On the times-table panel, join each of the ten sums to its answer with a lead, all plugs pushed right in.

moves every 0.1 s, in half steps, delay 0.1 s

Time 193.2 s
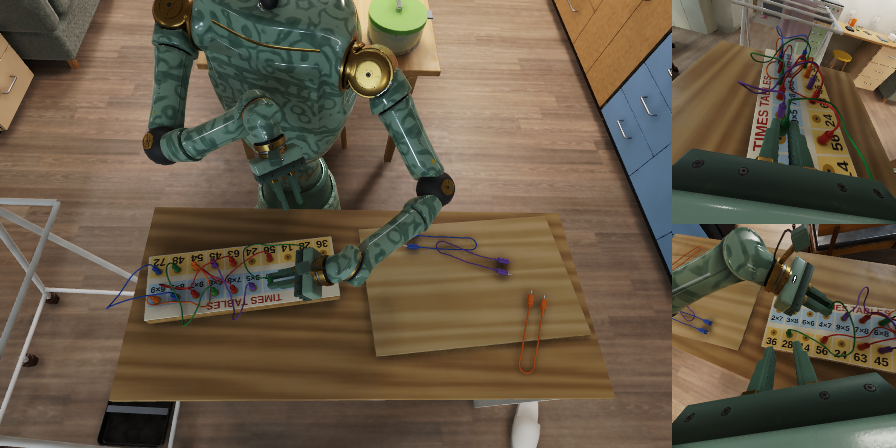C562 R485694364531579447414500449025e407688401 L471723329413549500500500600013e571696380

L498504502
L498508502
L500508502
L500510502
L500510500
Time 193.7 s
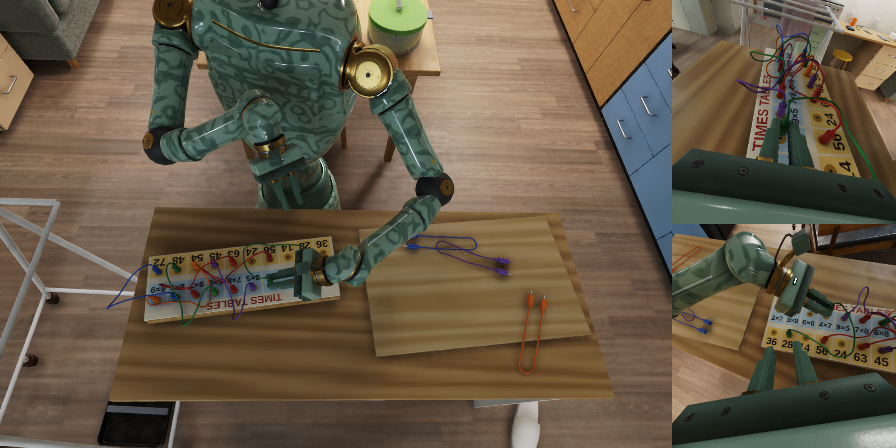C562 R485694364531579447414500449025e407688401 L471725329413549499500501600013e570697380

L500510500
L500512502
L500518500500500500500
L500516500
L500514500
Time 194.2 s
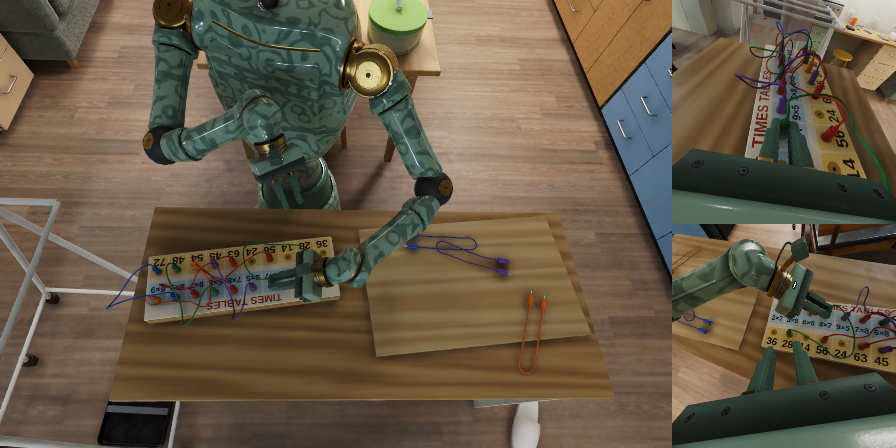C562 R485694365531579447414500449025e407688401 L471728329412548500500500600013e570699381

L498518500
L498522500
L498524500
L500522500
L500526500
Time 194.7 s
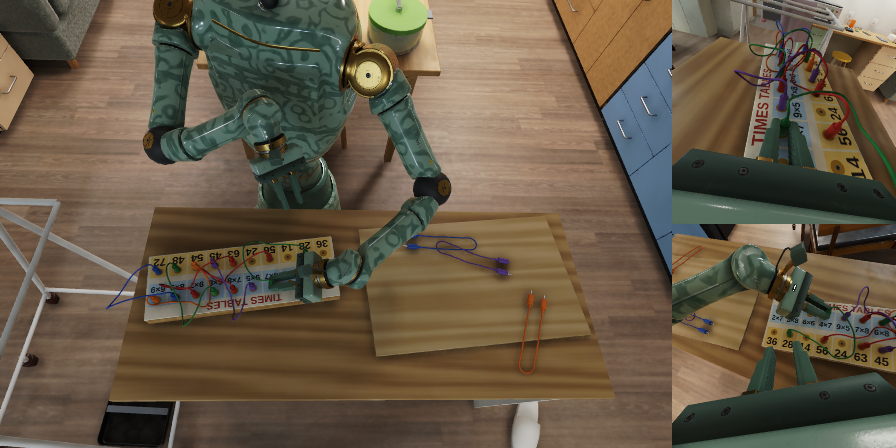C562 R485694365531579447414500449025e407688401 L471729329412547500500501600013e569699381

R500500498 L500530498
L500532498
hold
hold
L500516500
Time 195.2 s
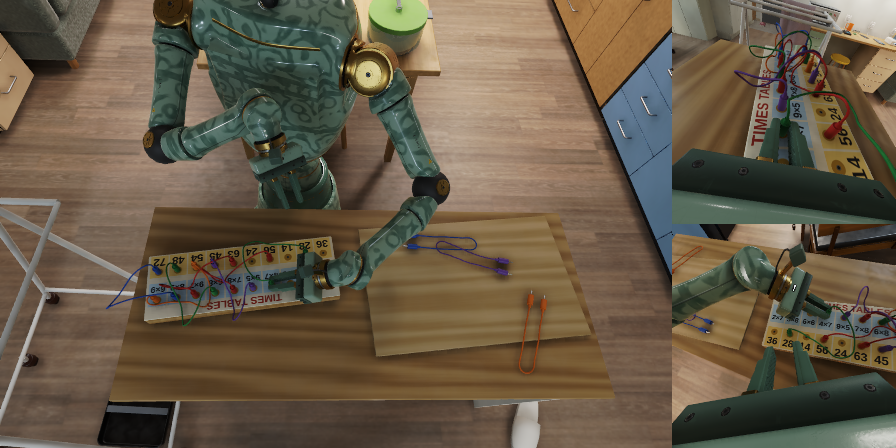C562 R485693365531579447414500449025e407688401 L471729329411546500500501600013e569700382

L500504500501500492512
L500500500
hold
hold
L502496502
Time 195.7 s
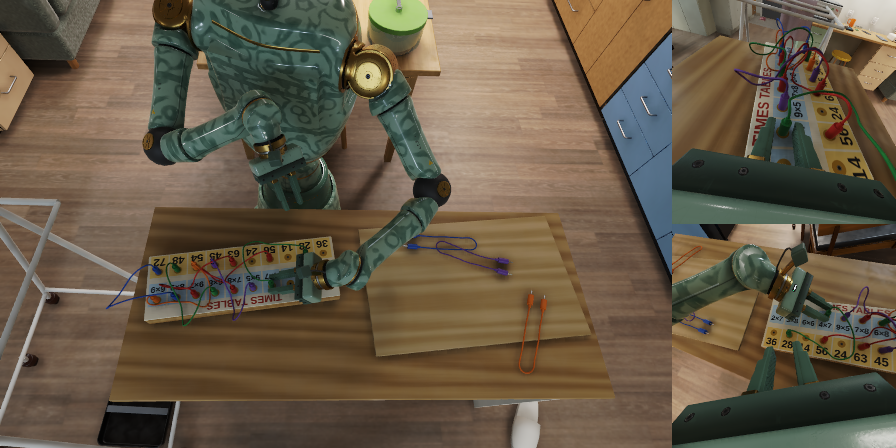C562 R485694364531579447414500449025e407688400 L471730329412548500500500600025e569699381

L514488499500500500500
L531472501498500502500
L543448504500500498500
L552428505500500490500
L558410504501500482500
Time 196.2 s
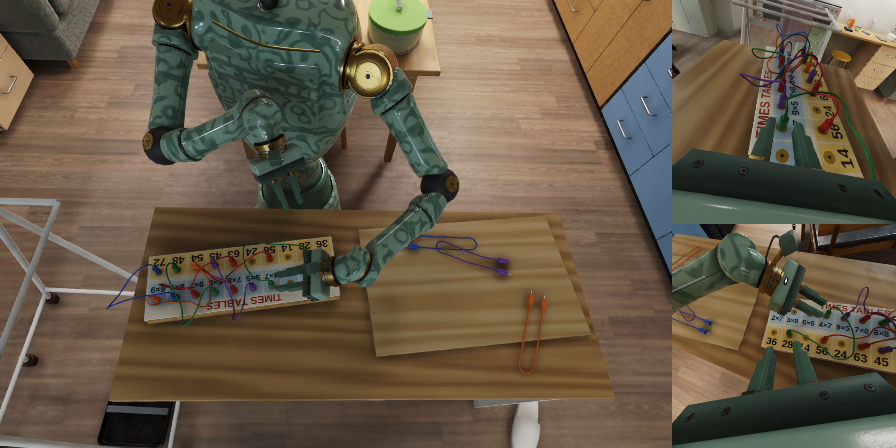C562 R485694364531579447414500449025e407688400 L478721330413550500500501600025e578691382

L558400508500502478500
L558392508501502473500
L556394508501500471500
L552404507501500473500
L546416506500500478500
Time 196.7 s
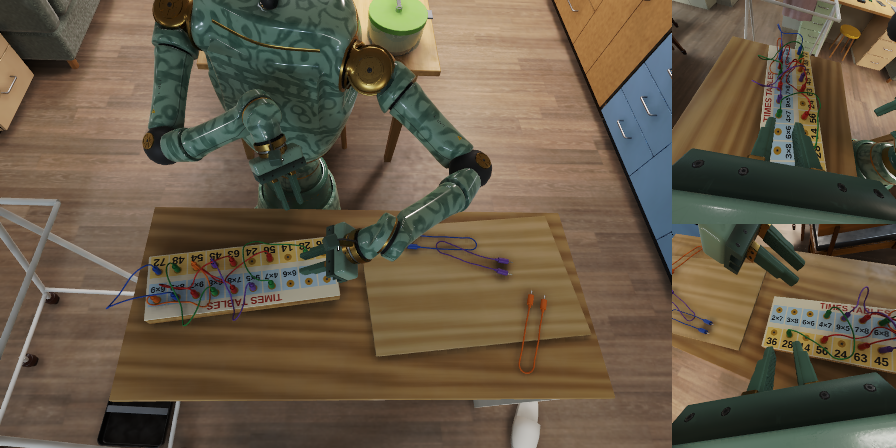C562 R485694364531579447414500449025e407688401 L494694331427569499500501600025e586671379

L533436504501500484500
L521458504502500489500
L511480502501500494500
hold
hold
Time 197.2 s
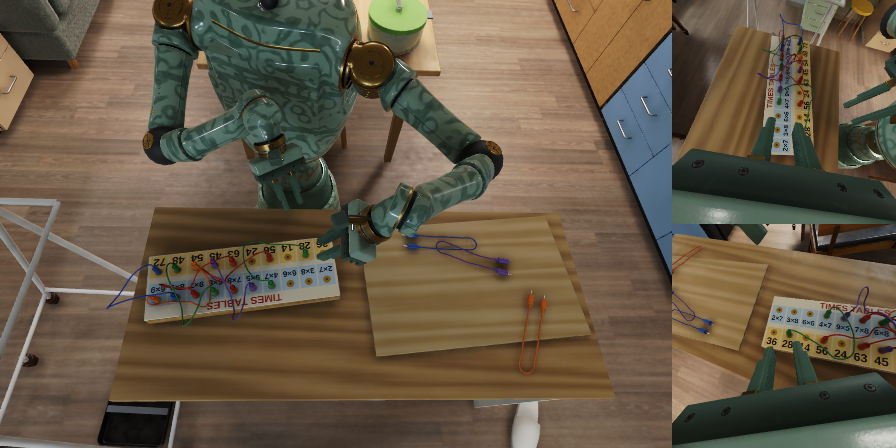C562 R485694364531579447414500449025e407688401 L501681332436577499500500600025e586665378

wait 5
L498500500
hold
hold
hold
B500501500
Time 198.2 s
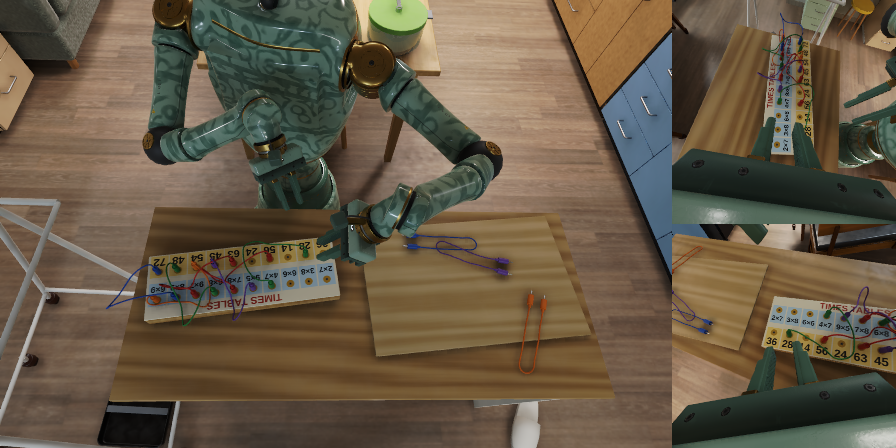C562 R485694364531579447414500449025e407688401 L501681332436577500500500600025e586665377

B498504500
B497509500
B495515500
B493519501
B492523501
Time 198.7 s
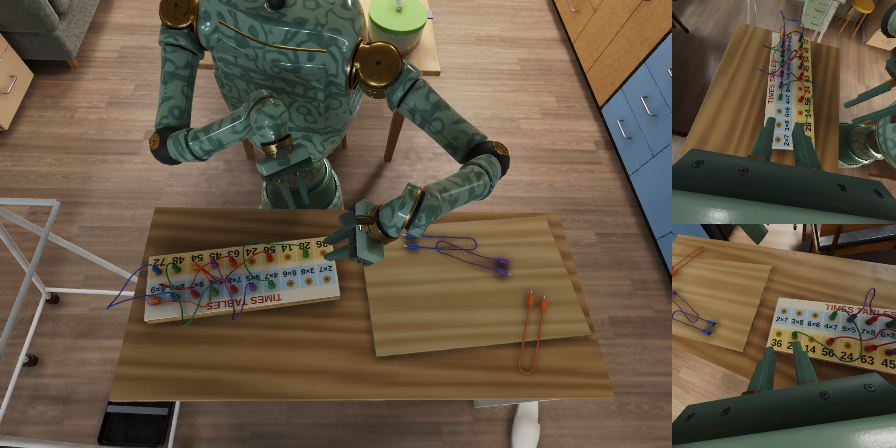C562 R492694364531579447414500449025e413688400 L507682331436577500500500600025e592665377

B491528501
B489531500
B488534500
B488537501
B487539501
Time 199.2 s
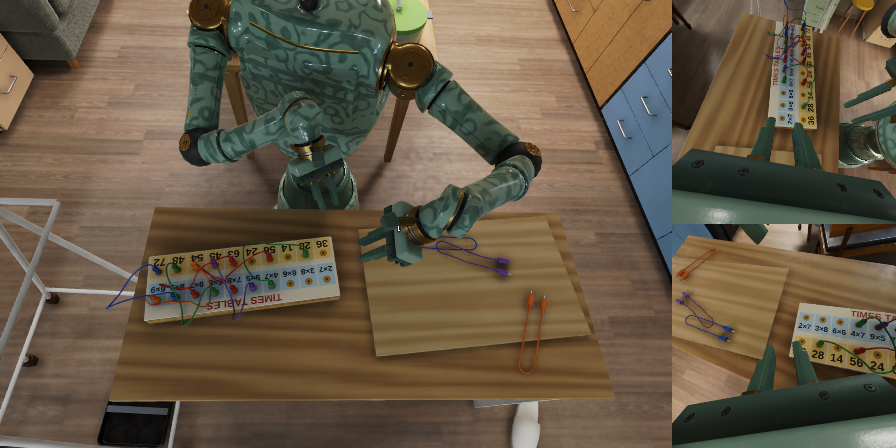C562 R511694364532579447414500449025e432688400 L526681332436577499500500600025e612665377

B486540501
B485542501
B485543501
B485543501
B486542501
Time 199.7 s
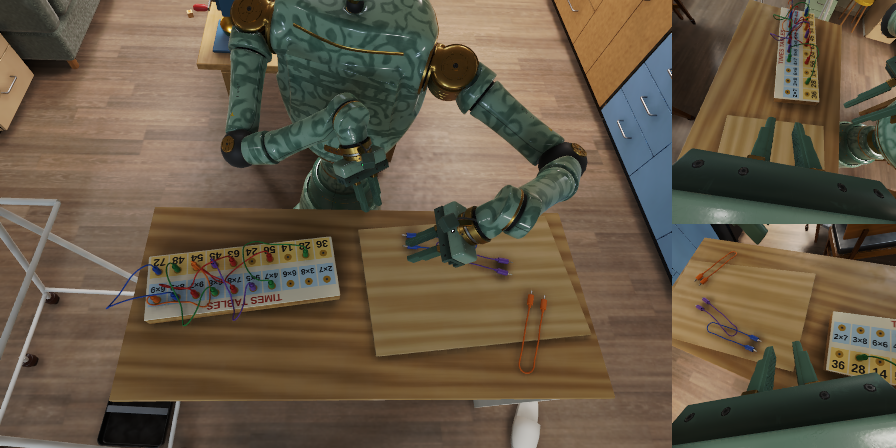C562 R536694364532579447414500448025e457688400 L552681331436577499499500600025e637665378

B486540501
B487538501
B487537501
B488534501
B490530501
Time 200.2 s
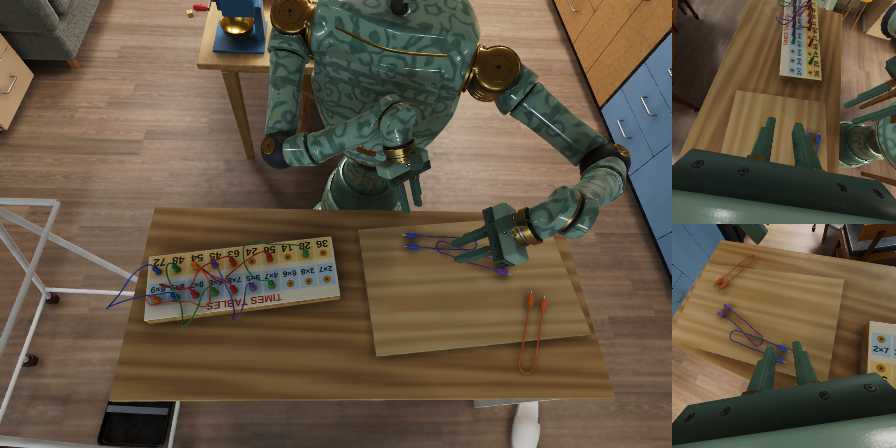C562 R559694364532579447415500448025e480688399 L575682332436577499499500600025e659665378

B491526500
B492522500
B494518500
B496513501
B497508500
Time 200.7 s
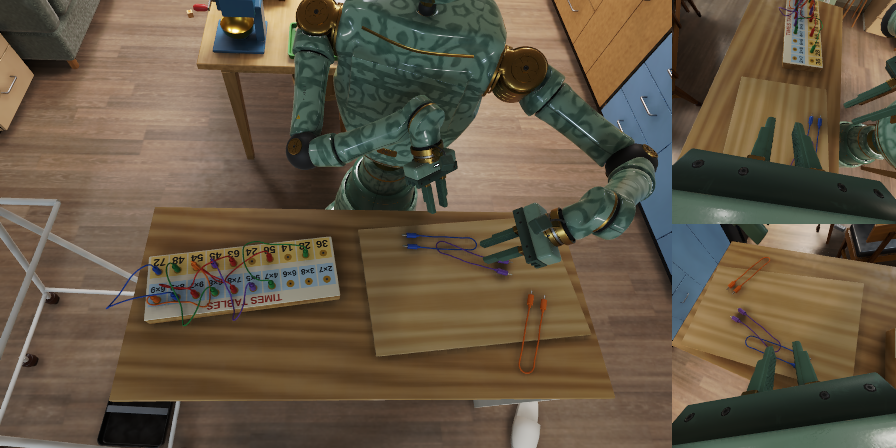C562 R571694364532579447415500448025e492688399 L587681332436577499499500600025e671665378

hold
hold
hold
hold
hold
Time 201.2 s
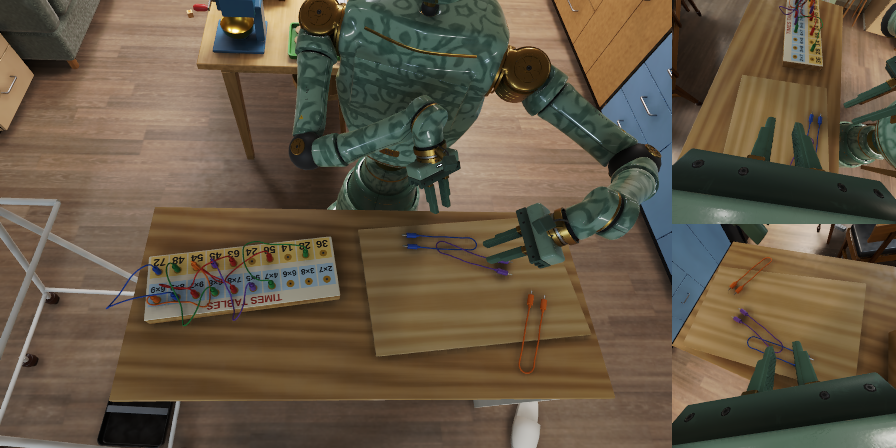C562 R572694364532579447415500448025e492688399 L587682332436577499499500600025e672665378

hold
hold
R484498501500502500500 L508498490501494496500
R465498498500506500500 L523500480500486490500
R445498498502510500500 L533500468501480482500
R428498497502512502500 L543498456504474477500
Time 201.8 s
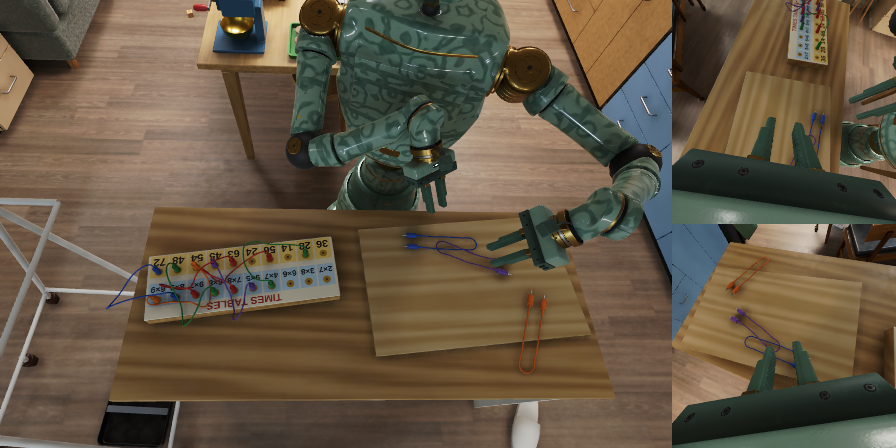C562 R567694364530579446413500451025e486687400 L591682328441580495492500600025e672664378

R413498493502514502500e436498516 L555498443505466473500
R403498493502516502500e431500523 L564500438508460466500
R399498494502516502500e425496526 L570506439513456461500
R399498494504516501500e426492530 L572512446517452460500
R397498494504518501500e429492535 L572520463521450460500
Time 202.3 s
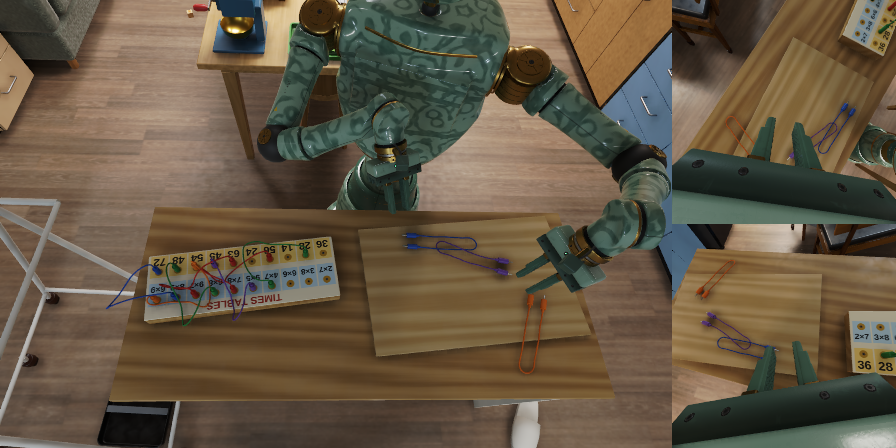C562 R541693363522580444407500463025e467687407 L608683312471595487457499590025e665657370

R402498495502518502500e434494538 L570530481525454461500
R400498496504518501500e436494542 L565540502532454462500
R404498495504516501500e443494543 L558548520534454463500e479470485
R414498495502514502500e452494539 L555558535537456467500e484470489
R426498495502512502500e462496535 L553564545539458471500e484482489
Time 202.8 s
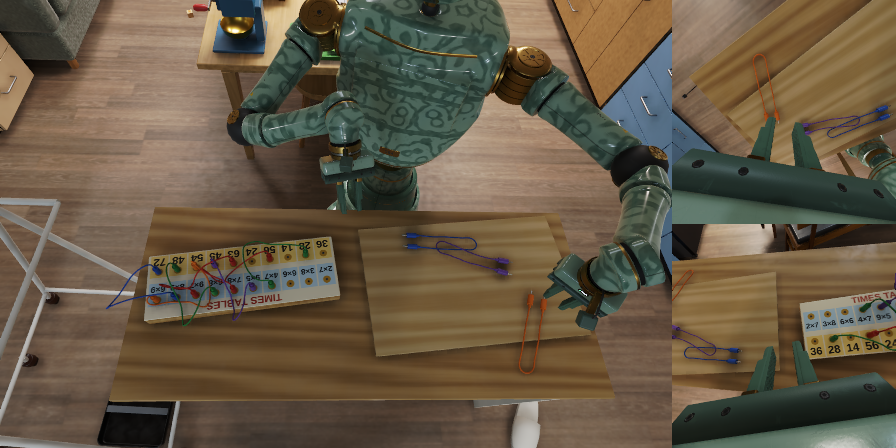C562 R514693361513582444402501479025e450686419 L625693311508599511422499563025e659650366

R442498496502510502500 L551570546540460474500e482498489
R461500497500508502500 L544572541535466481500e481512485
R482500499 L530570529526476487500e481522487
L517564517515484493500
R500498502500500500500 L508558509508492497500
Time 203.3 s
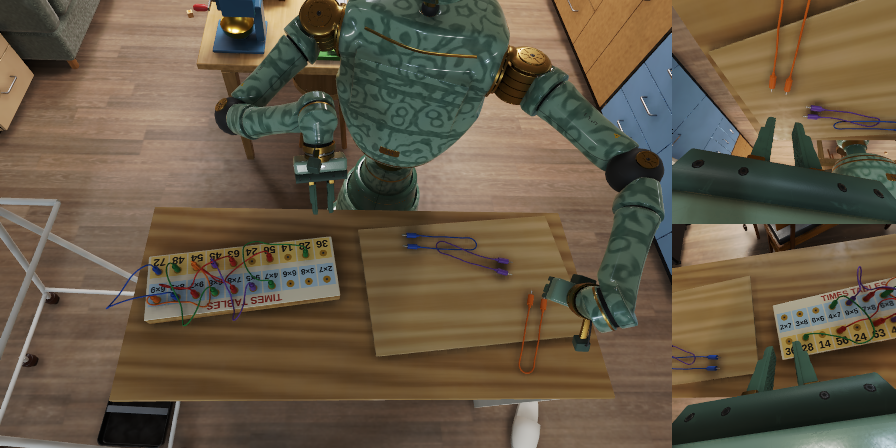C562 R502693360508583444401500485025e445685423 L636713321517588545406500535025e654653362

L503552506
L500542502
L500530500
L500514500
L500502500
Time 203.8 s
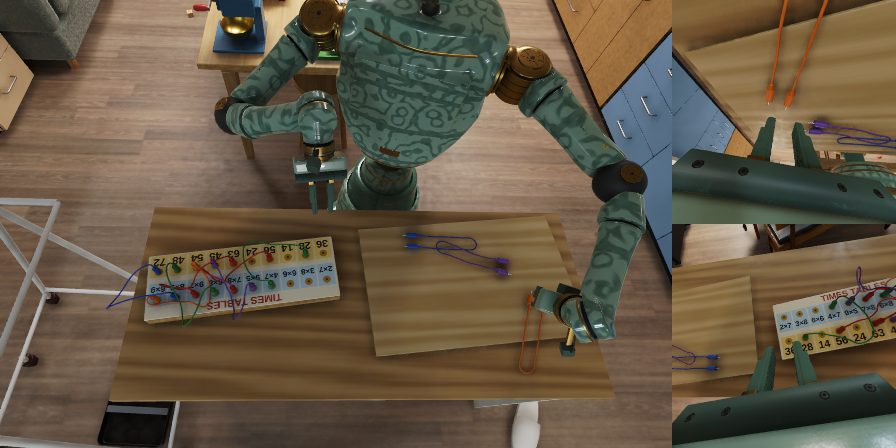C562 R502693360508583445401500485025e445685423 L637725322517586548406500533025e653659362

hold
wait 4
L502498502
hold
L500498500
hold
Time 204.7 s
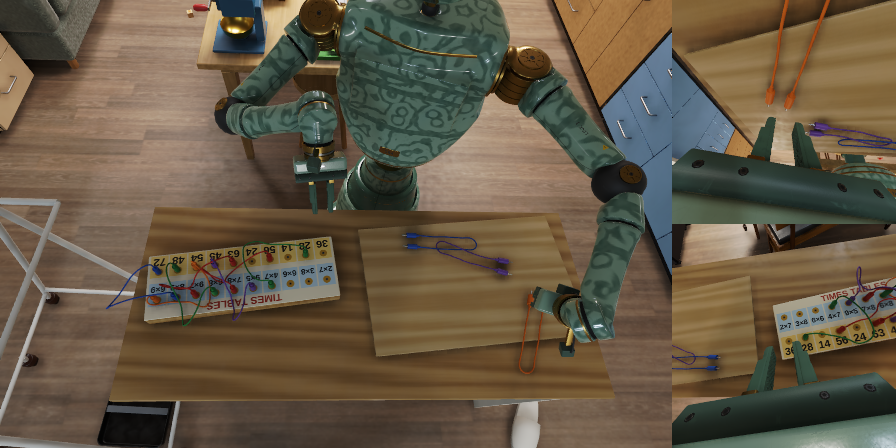C562 R502693360508583444401500485025e445685423 L637725322517587547406500533025e653659362

L498502502
L499516504500502500500
L499532504
L497544505498502500500
L495552505498504500500
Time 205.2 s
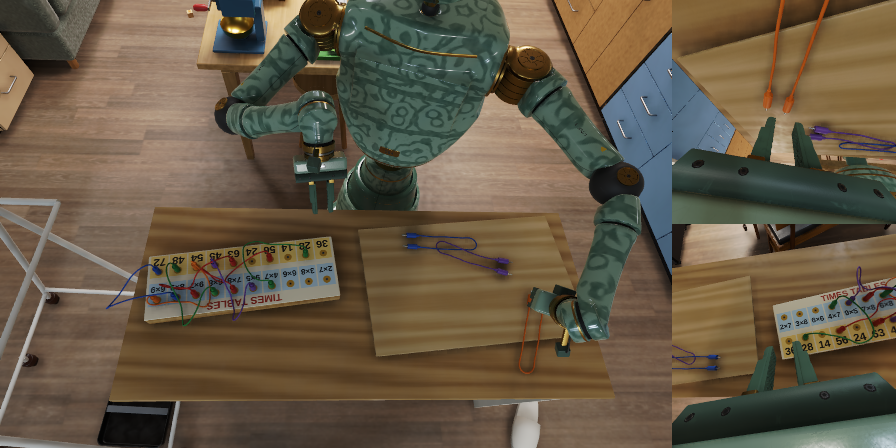C562 R502693360508583444401500485025e445685423 L637730323517587547406500534025e652662362

L496542503
L500530502
L500514502
L500504500500500500475
hold
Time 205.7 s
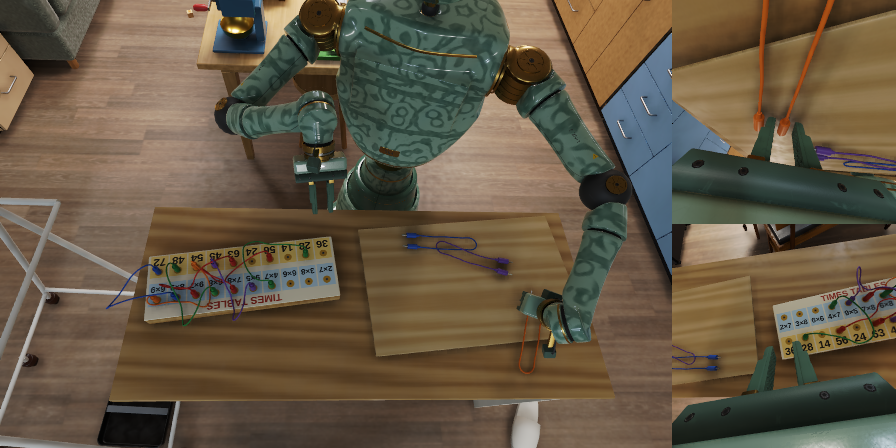C562 R502693360508583444401500485025e445685423 L636738323518587546407500536025e650666362

hold
hold
hold
L500498502
R500500500500500500520 L500496502
L500486500
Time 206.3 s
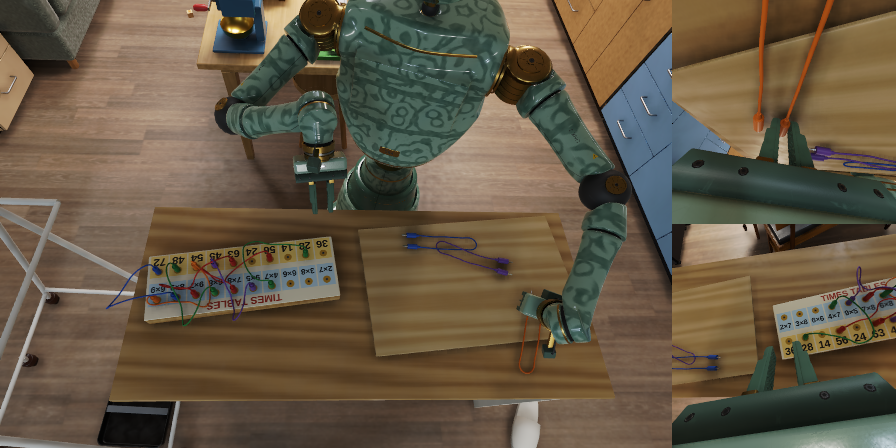C562 R502693360508583445401500485029e446685423 L636738323518587546407500536013e651666362

L500472500
L500448502498500502500
R500498502 L500422502496502503500
L500398502489504504500
L500382502481508507500
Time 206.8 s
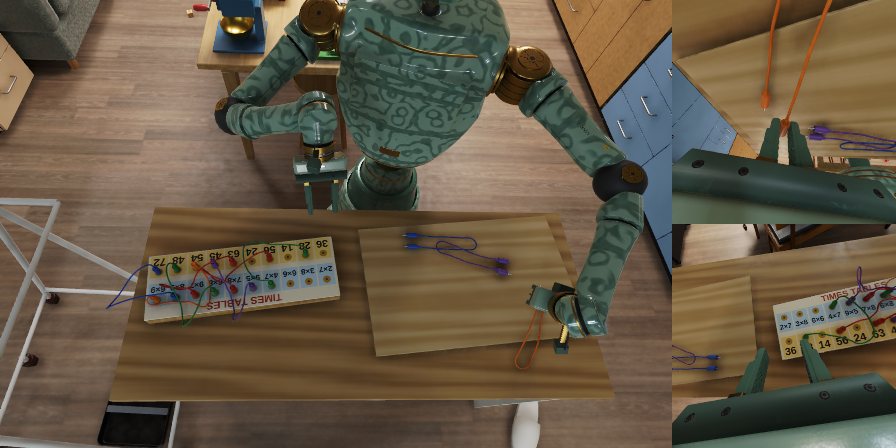C562 R502693360508583445401500485045e446685423 L636721323517589541407500537013e657657364

L501374504474510513500
L498372502468514516500
L491374496461518519500
L482376489456518524500
L468374481454518527500
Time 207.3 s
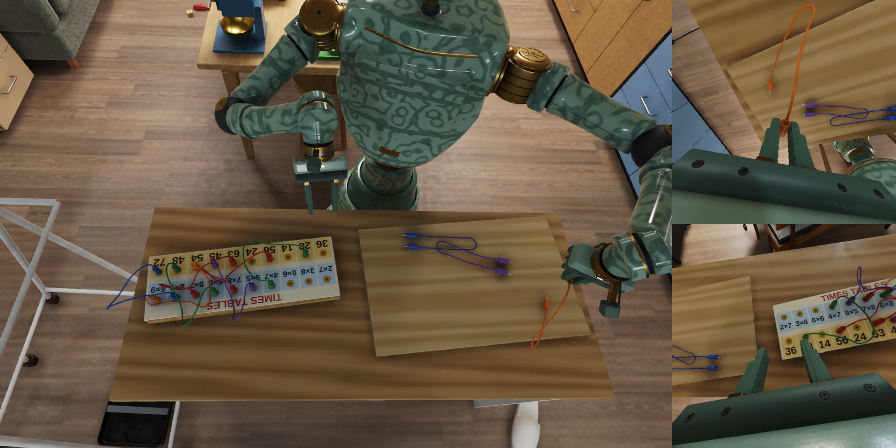C562 R502693360508583445401500485045e446685423 L634686322504600507413500550013e672645377

L457372473456520528500
L439370466455520531500
L426374463455520533500
L411376459457520534500
L397376458458520538500
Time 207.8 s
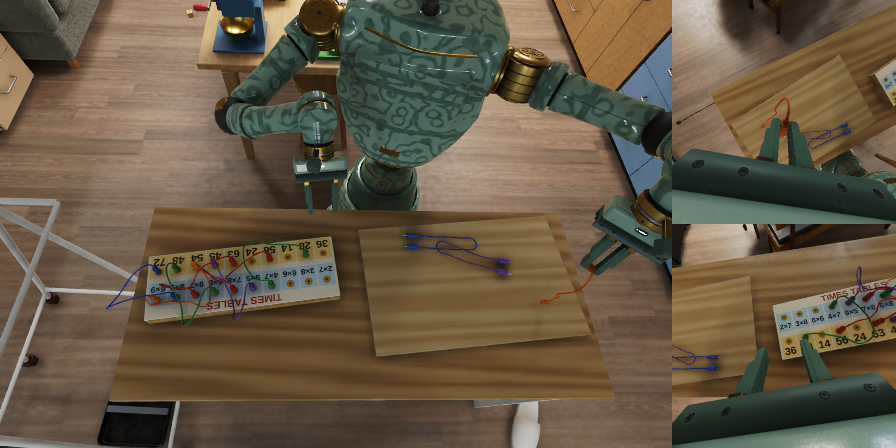C562 R502693360508583445401500485045e446685423 L617651313473591468424500566013e671640377

L381390463460520540500
L372410468462520539500
L368438477466520537500
L363462486472522536500
L362482499479522530500
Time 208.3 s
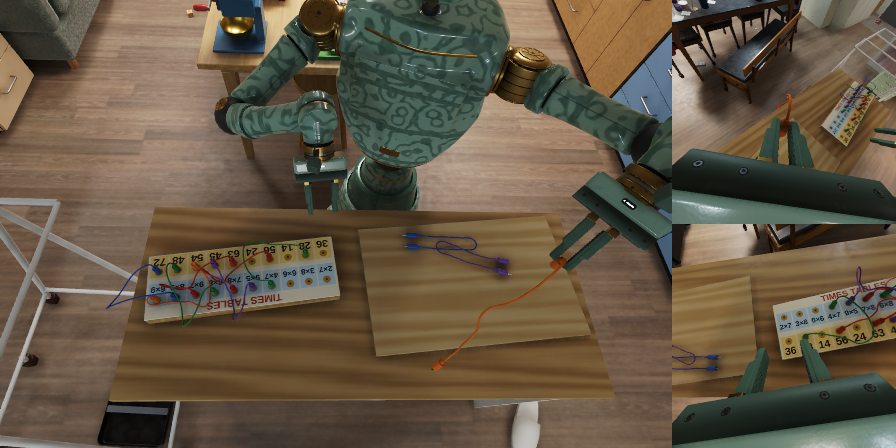C562 R502693360508583445401500485045e446685423 L582630305438562452439500579013e660641367

R500500500 L365496506484520523500
R503506493494500499500 L369502516490520514500
R505512485485500497500 L376502524496520509500
R508518478477500496500 L384502531499520504500
R509524472471500495500 L392500534500520502500
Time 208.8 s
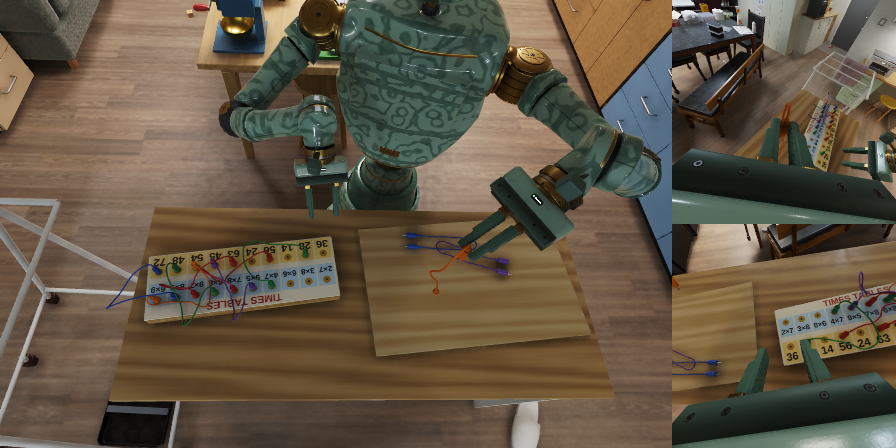C562 R503695357509577437401500485045e448693426 L548629310423550461455500589013e643644358

R512526467469500495500 L401500536500520500500
R512526467467500496500 L411500536500520500500
R510526468466500494500e521554547 L423500536500520500500
R511524470469500495500e518546545 L431500535498520500500
R510518476475500496500 L443500531498518502500
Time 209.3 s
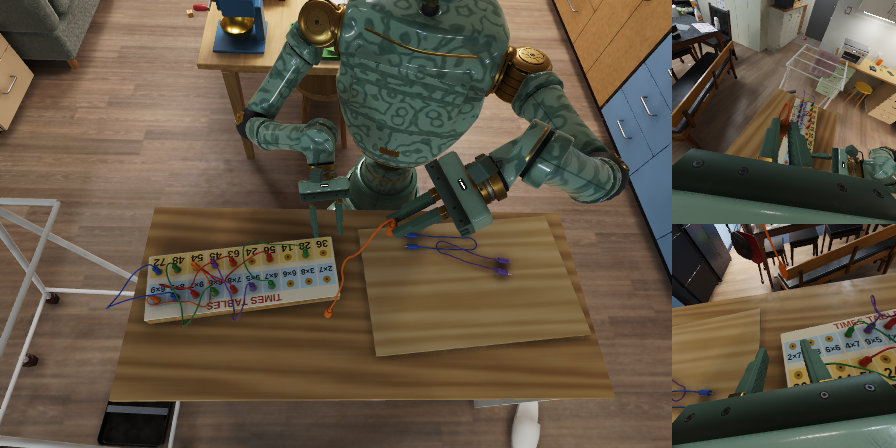C562 R506702348512555417401500486045e454708437 L524629320417550476473500596013e626642353

R509514484481500497500 L450500529500518502500
R505508493 L462498523500514500500
R502502498496500499500 L471498519500510500500
L480500514500508500500
R500500502 L489500508
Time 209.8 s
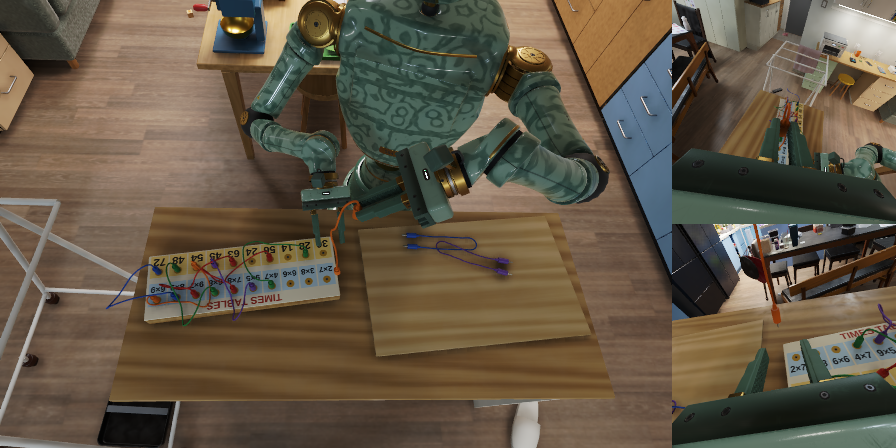C562 R507705345513547413401500486045e455710441 L514629326414550487485500599013e618642352

L495498505
hold
hold
hold
hold
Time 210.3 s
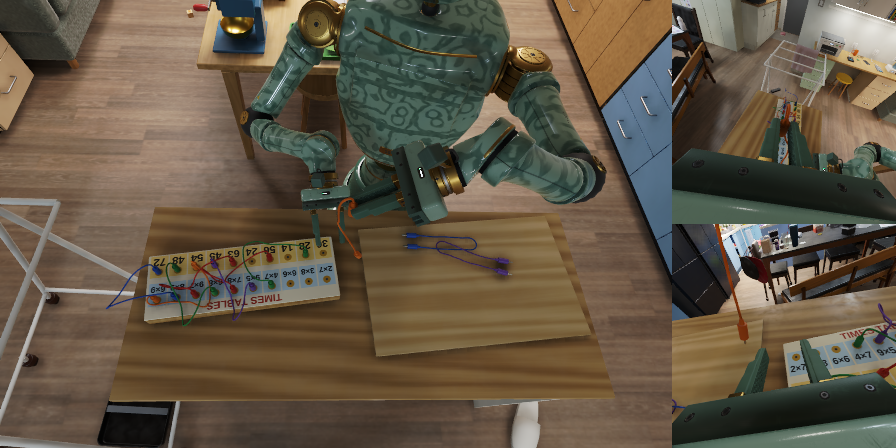C562 R507705345513547413401500486045e455710441 L513629326414550487485500599013e617642352

hold
hold
hold
hold
hold
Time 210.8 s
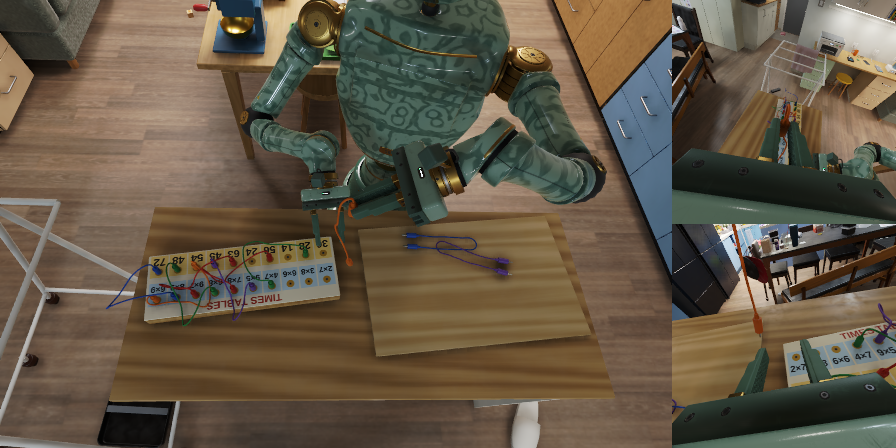C562 R507705345513547413401500486045e455710441 L513629326414550487485500599013e617642352

hold
hold
hold
hold
hold
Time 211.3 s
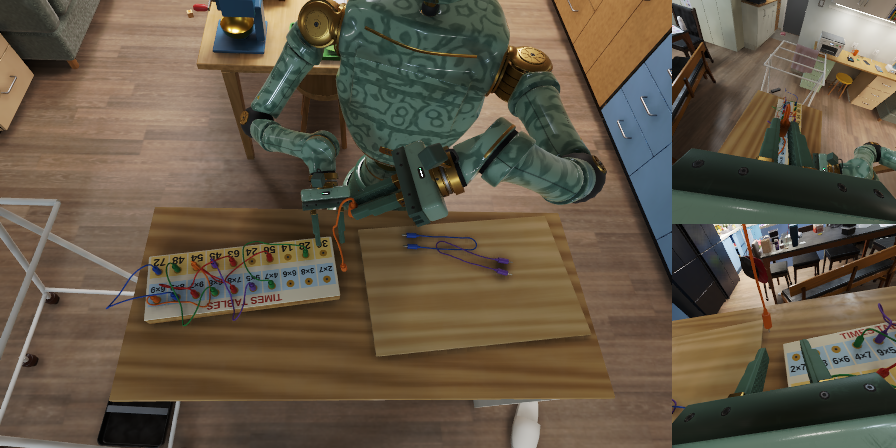C562 R507705345513547413401500486045e455710441 L513629326414550487485500599013e617642352

hold
hold
hold
hold
hold
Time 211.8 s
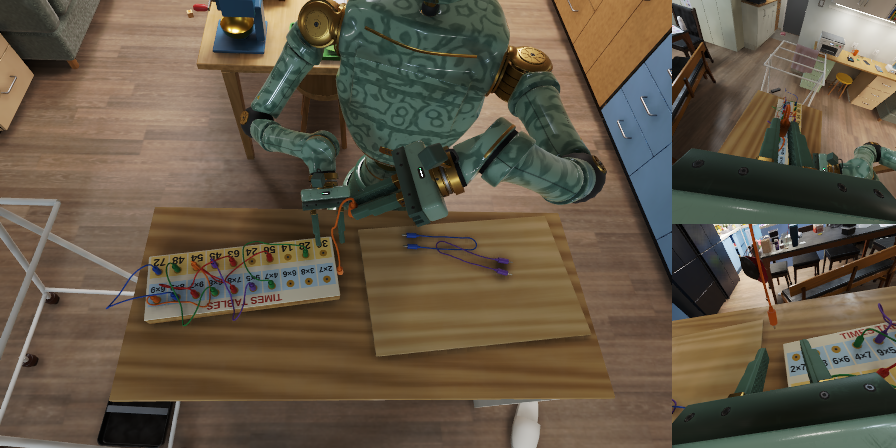C562 R507705345513547413401500486045e455710441 L513629326414550487485500599013e617642352

hold
hold
hold
hold
hold
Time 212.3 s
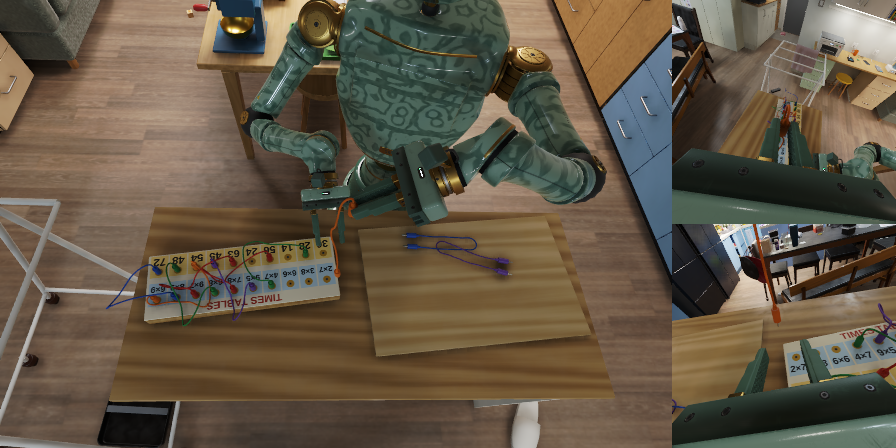C562 R507705345513547413401500486045e455710441 L513629326414550487485500599013e617642352

hold
hold
hold
hold
hold
